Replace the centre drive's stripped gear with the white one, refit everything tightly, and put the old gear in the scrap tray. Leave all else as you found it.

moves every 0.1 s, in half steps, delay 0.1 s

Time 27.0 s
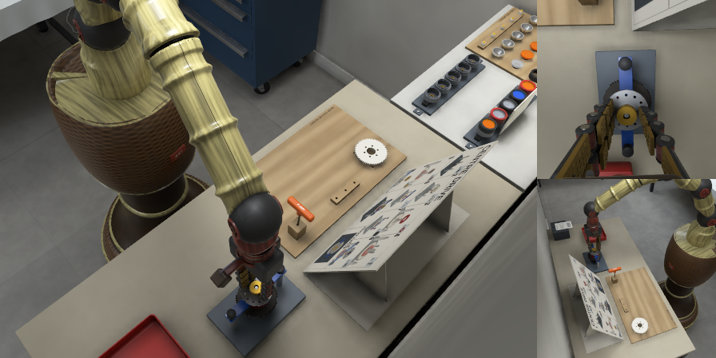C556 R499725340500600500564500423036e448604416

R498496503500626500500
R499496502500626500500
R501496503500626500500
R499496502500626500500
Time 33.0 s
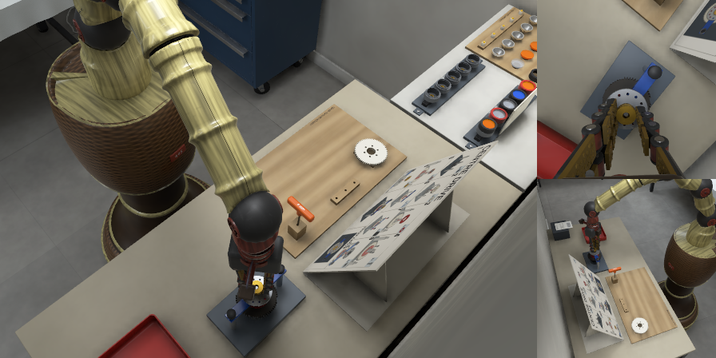C556 R499725339500600499600500499026e448604416

R500496504502468501500
R500496504500494500500
hold
hold
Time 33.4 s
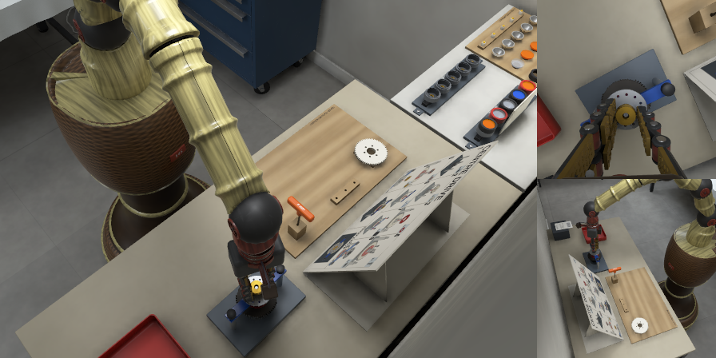C556 R499725340500600500594500534032e448605416

hold
Re512504488
hold
hold
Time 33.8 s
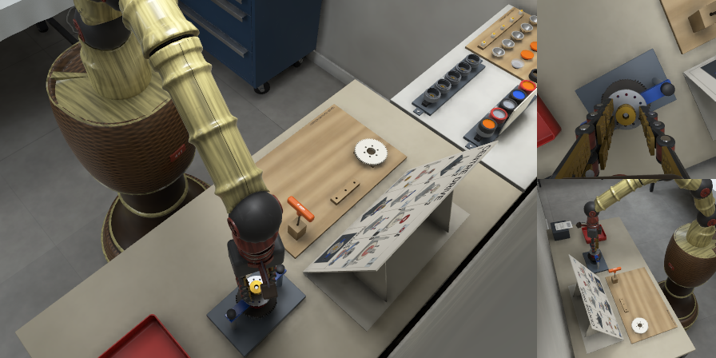C556 R499725340500600500594500533036e448604416

hold
R498496503500550500500
R498496503500600500500
R499496502500624500500
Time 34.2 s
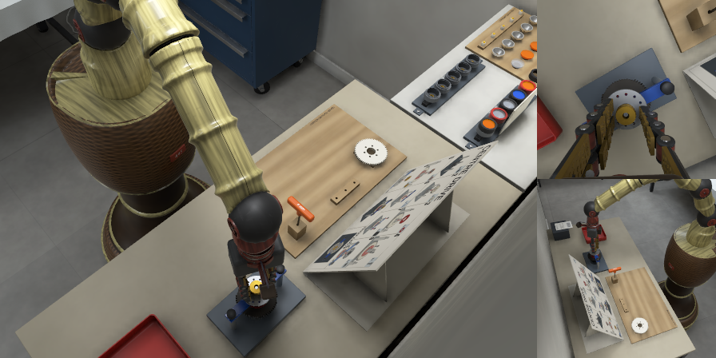C556 R499725340500600500599500512036e448604416

R501496503500626500500
R501498503498626499500
R500498504498626499500
R498496503500626500500
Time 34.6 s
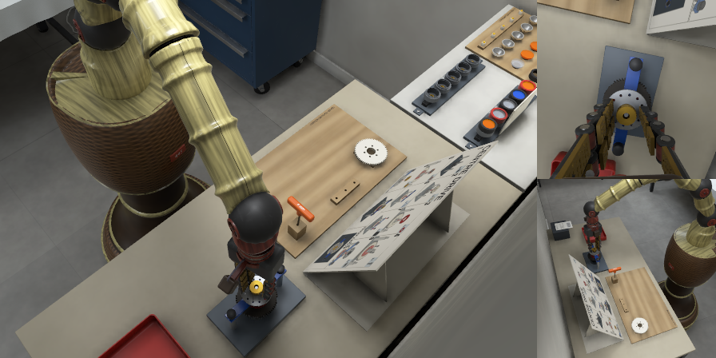C556 R499725340500600500579500439036e448604416

R499494502500626500500
R499496502500626500500
R501498503500626500500
R498496503500626500500
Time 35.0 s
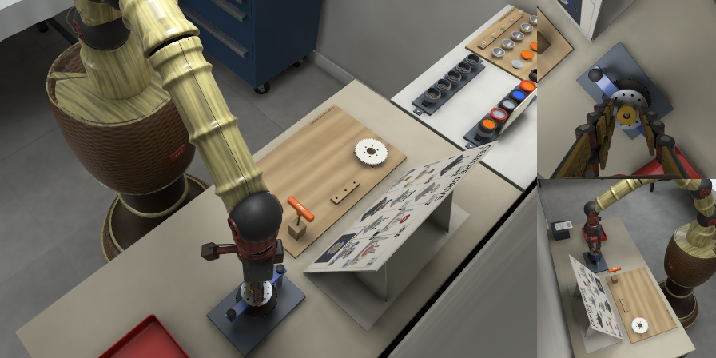C556 R499725340500600500491500400036e448604416

R499496502500626500500
R498496503498626499500
R501496503498626499500
R500496504500626500500
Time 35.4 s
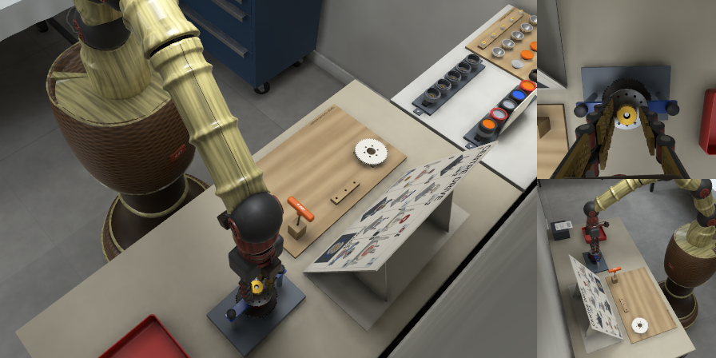C556 R499725340500600500423500436036e448604416

R499496502500626500500
R499498502500626500500
R499496502498626499500
R500496504498626499500
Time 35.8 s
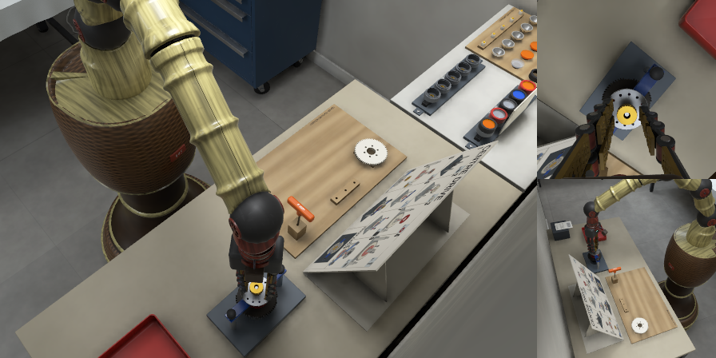C556 R499725340500600500402500519036e448605416

R500496504498626499500
R500496504499626497500
R499496502498624499500
R498496503500624500500
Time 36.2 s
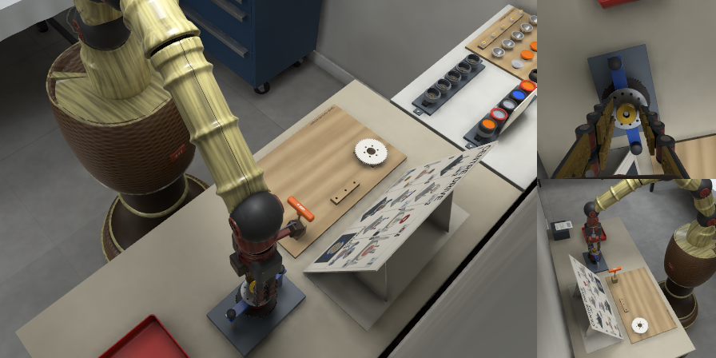C556 R499725340500600500454500589036e448604416

R500496504500626500500
R499496502498626499500
R499496502498618499486
R498496503500576500500
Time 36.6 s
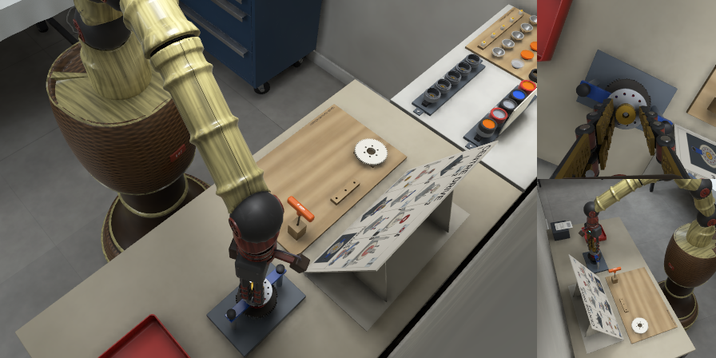C556 R499725340500600500539500592036e448604416

R500496504500532500500
hold
hold
hold
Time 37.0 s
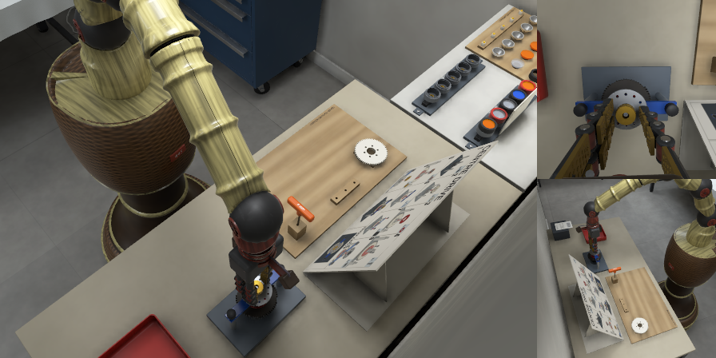C556 R499725340500600500568500573032e448604416

R499496502
hold
hold
R501496503500500500494
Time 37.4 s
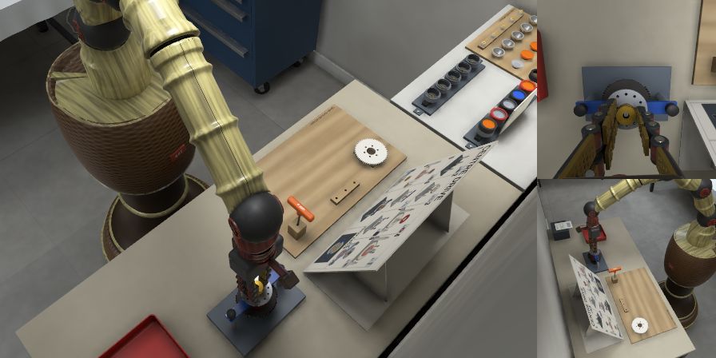C556 R499725340500600500568500573026e448605416

hold
hold
hold
hold
R501496503500450500500
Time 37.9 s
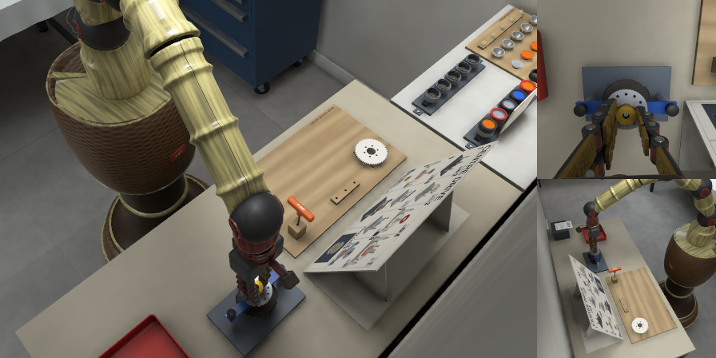C556 R499725340499600500568500573026e448605416

R501496503500400500500
R501496503500376500500
R501496503500374500500
R501496503500372500500
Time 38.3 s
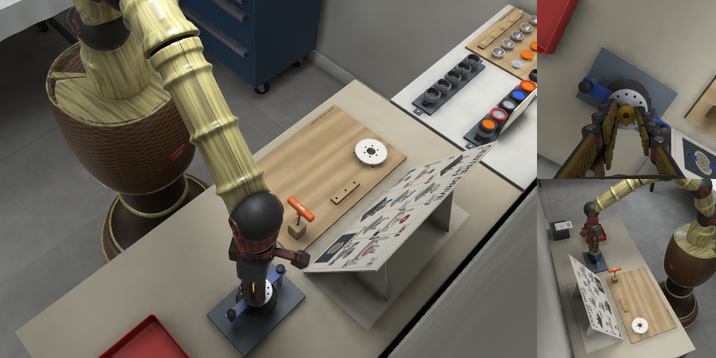C556 R499725340499600500509500600026e448605416

R501496503500372500500
R501496503500372500500
R501496503502372501500
R501496503502372501500
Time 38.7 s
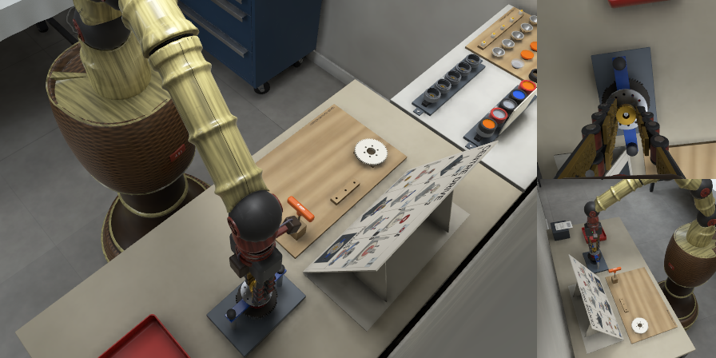C556 R499725340500600499428500569026e448604416

R501496503502374501500
R501496503500374500500
R502496504500372500500
R502496504500372500500
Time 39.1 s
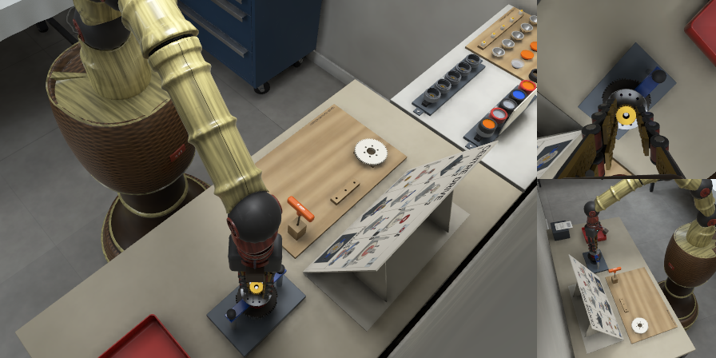C556 R499725339500600500403500477026e448604416

R501496506500372500500
R501496506499372502500
R501496506499372502500
R501496506499372502500
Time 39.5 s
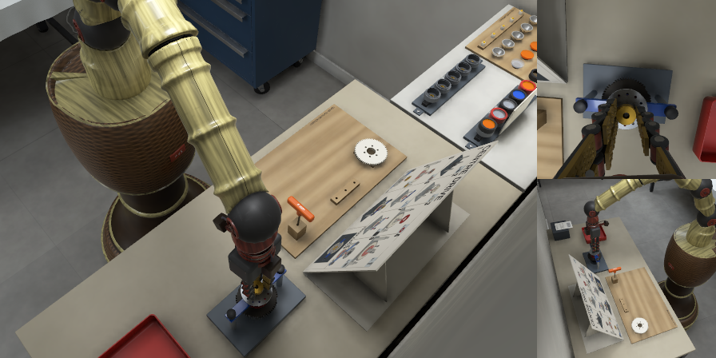C556 R499725339500600500447500415026e448604416

R500496504499374502500
R500496504500374500500
R500496504500372500500
R500496504499372502500
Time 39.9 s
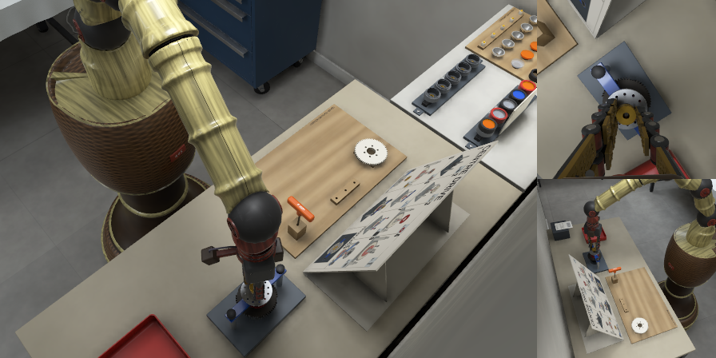C556 R499725339500600500544500410026e448604416

R500496504499374502500
R500496504500374500500
R500496504502374501500
R500496504501374503500
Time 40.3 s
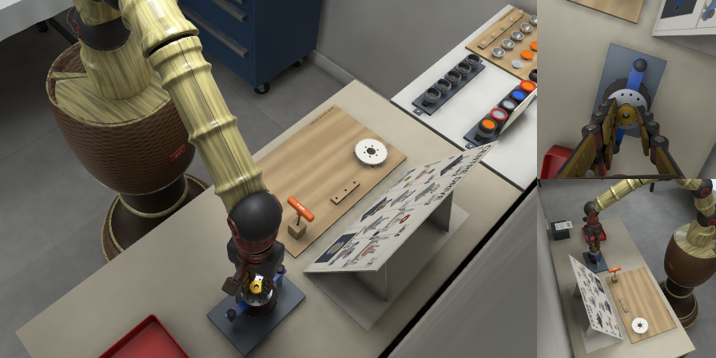C556 R499724340500600500594499467026e448604416

R500496504499382502510
R500496504500424500500
R500496504500468500500
Re512504488
